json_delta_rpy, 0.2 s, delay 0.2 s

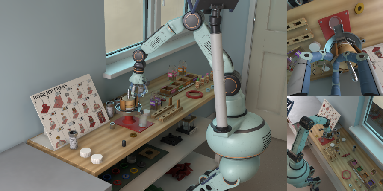R 443 178 156, 6 6 -100, 72 69 9, 6, tips 0 -14 132, 7 7 130, -6 6 131. Base. Camera -819 1816 1041, 55 -74 -39, -80 -60 1

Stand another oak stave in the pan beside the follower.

{"arm": {"position": {"x": 0.7, "y": -1.0, "z": -1.9}, "rotation": {"roll": -0.8, "pitch": -0.6, "yaw": 1.0}, "grip": 0.00}}
